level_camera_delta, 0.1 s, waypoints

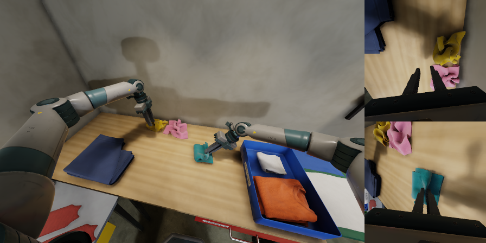R 158 637 450, -58 81 5, 81 59 -7, 9. L -207 538 614, 17 98 -3, 17 0 99, 34. Base. Camera 679, 0 65 76, 100 0 0

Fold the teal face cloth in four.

R502500500500500500514 L500501500500500501500 B500500500
